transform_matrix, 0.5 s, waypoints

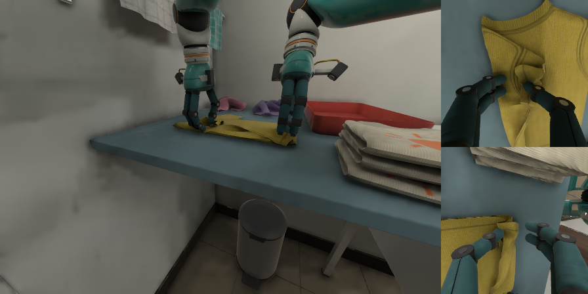R 517 -17 36, -38 4 -93, -92 6 38, 36, tips 0 -27 145, 12 26 147, -12 26 146. L 570 189 21, 12 -4 -99, 92 -36 13, 28, tips 0 24 146, 12 -21 146, -12 -21 146. Base. Head 17 23. Camera 191 27 121, 88 27 -39, 29 -96 0
right matrix: -0.072 -0.924 -0.376 0.517 -0.997 0.060 0.042 -0.017 -0.016 0.378 -0.926 0.036; gripper: 0.036; thumb: 0.000 -0.027 0.145; index: 0.012 0.026 0.147; middle: -0.012 0.026 0.146
left matrix: 0.361 0.925 0.122 0.570 0.933 -0.359 -0.036 0.189 0.010 0.127 -0.992 0.021; gripper: 0.028; thumb: 0.000 0.024 0.146; index: 0.012 -0.021 0.146; middle: -0.012 -0.021 0.146
base: 0.000 0.000 0.000
head: 0.299 0.401

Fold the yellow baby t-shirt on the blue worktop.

right matrix: -0.071 -0.925 -0.373 0.518 -0.997 0.059 0.044 -0.017 -0.019 0.375 -0.927 0.036; gripper: 0.035; index: 0.012 0.025 0.147
left matrix: 0.362 0.928 0.083 0.575 0.932 -0.362 -0.021 0.186 0.011 0.085 -0.996 0.017; gripper: 0.086; thumb: 0.000 0.047 0.145; index: 0.012 -0.059 0.144; middle: -0.012 -0.059 0.144
